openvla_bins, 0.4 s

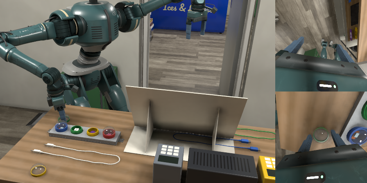R -337 117 1351, 13 87 47, 30 42 -86, 64. L 298 -294 1530, -1 90 43, -73 29 -62, 110. Base. Camera 1492, 1 -90 -43

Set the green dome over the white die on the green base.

128 128 128 128 128 128 135 128 128 128 128 128 128 255 128 128 128
